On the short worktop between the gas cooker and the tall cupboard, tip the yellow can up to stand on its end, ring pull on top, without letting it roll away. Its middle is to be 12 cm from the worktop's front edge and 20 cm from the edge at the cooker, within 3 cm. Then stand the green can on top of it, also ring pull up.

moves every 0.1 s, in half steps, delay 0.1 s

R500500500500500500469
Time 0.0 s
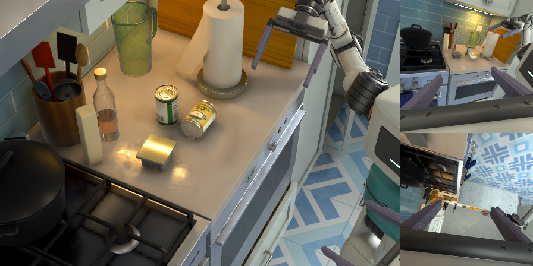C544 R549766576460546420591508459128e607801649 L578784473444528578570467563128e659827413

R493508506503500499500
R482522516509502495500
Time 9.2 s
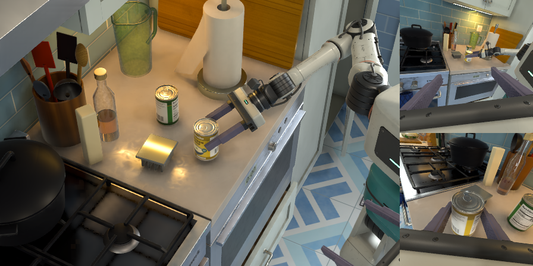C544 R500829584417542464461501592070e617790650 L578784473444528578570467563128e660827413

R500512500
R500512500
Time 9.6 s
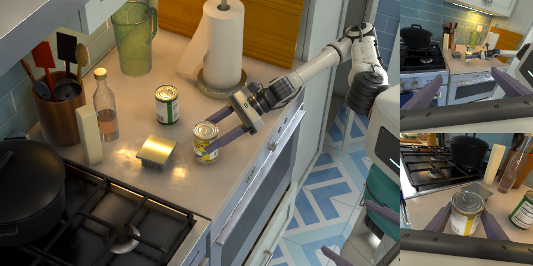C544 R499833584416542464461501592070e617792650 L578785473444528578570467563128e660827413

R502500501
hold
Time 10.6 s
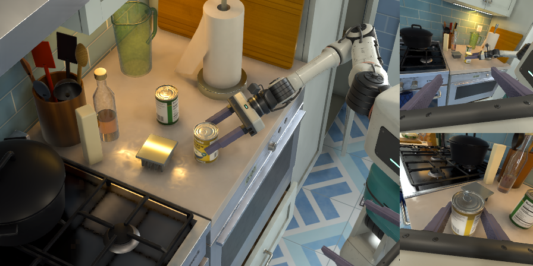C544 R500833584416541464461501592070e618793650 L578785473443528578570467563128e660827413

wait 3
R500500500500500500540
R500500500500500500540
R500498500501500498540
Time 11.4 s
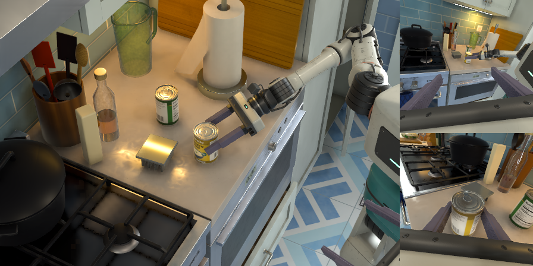C544 R500833584416541464461501592071e617792650 L578784473444528578570467563128e660827413

hold
hold
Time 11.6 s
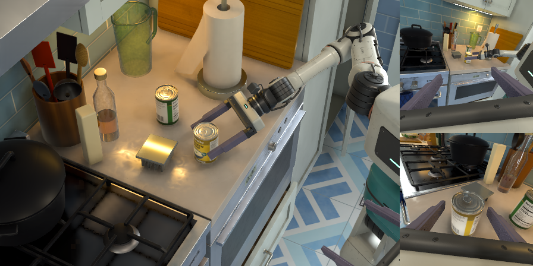C544 R500833584417542464461501592110e617792650 L578784473443528578570467563128e660827413

hold
hold
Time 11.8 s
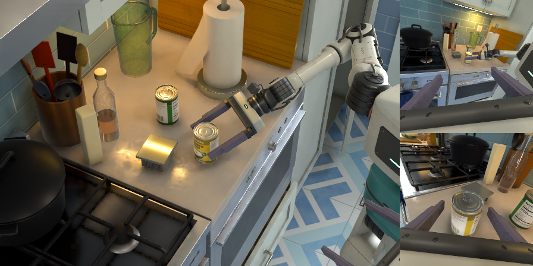C544 R499833584416542464461501592113e617792650 L578784473444528578570467563128e660827413

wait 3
R502484501501502498500
R501464503498506495500
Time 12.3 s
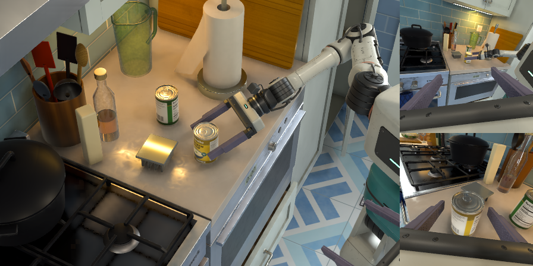C544 R499833584416542464461501592113e617792650 L578785473444528578570467563128e660827413

R482448505499514488500
R459440513499522482500
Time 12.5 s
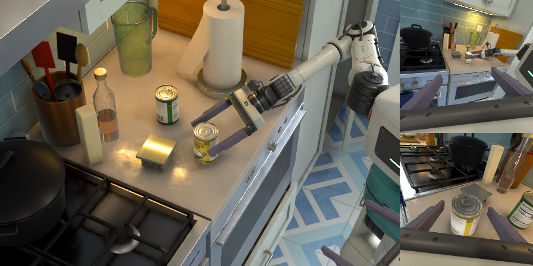C544 R500829585416543466463502593113e617790650 L578784473444528578570467563128e660827413

R449446530500526480500e426478504
R456456550500526480500e445482502
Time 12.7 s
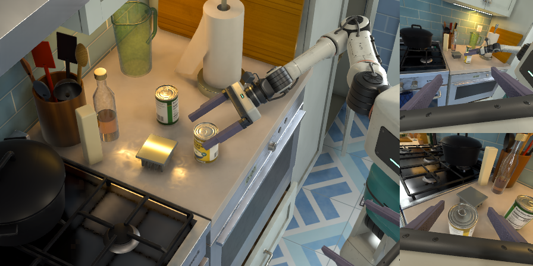C544 R496823586417548472470504595113e610786651 L578784473443528578570467563128e660827413

R468466571502526481500e463486499
R479476587504526480500
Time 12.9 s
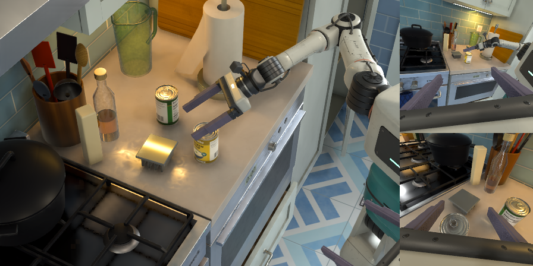C544 R491819589418553478478506597113e604784652 L578785473444528578570467563128e660826413

R487486593504526480500
R496494592504526480500
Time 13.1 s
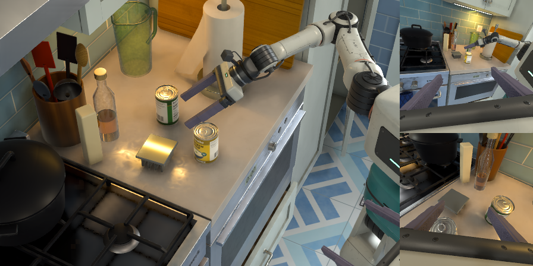C544 R489816598421560487488506599113e601782652 L578785473443528578570467563128e660827413

R502500584506528481500e487494501
R503504571507526484500
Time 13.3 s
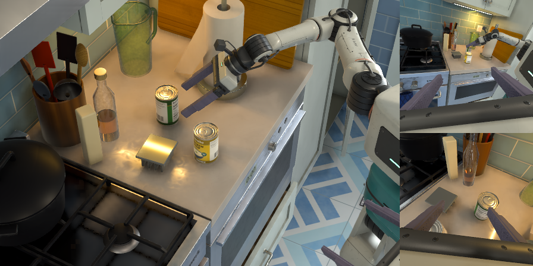C544 R488815610426567497501505600113e600780652 L578784473443528578570467563128e660827413

R502506549506520487500
R500504529504516491500
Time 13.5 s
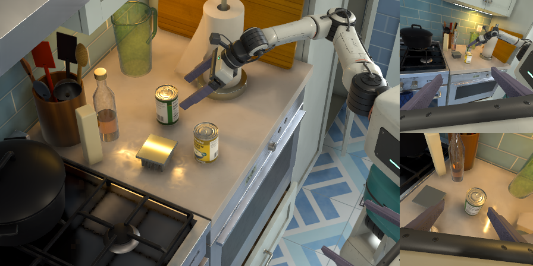C544 R488815617430571504508503600113e598780652 L578785473443528578570467563128e659827413

R501504513
hold
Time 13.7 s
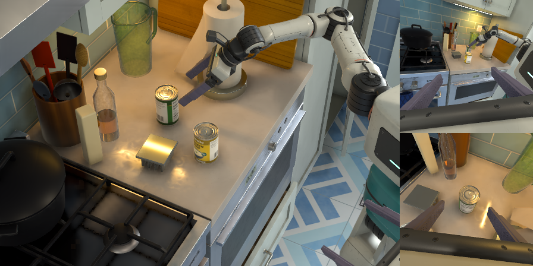C544 R488815622434575511517500599113e596779651 L578784473444528578570467563128e659827412

R501500503500500500500
R500500500
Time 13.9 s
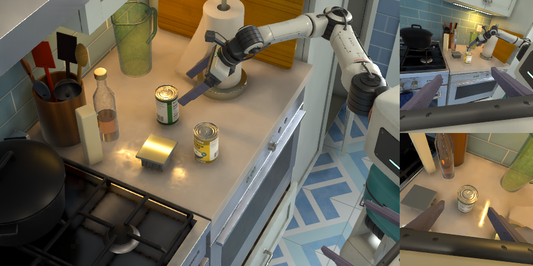C544 R488816622435575512518500598113e596779651 L578784473444528578570467563128e659827413

R498502499
R488512501
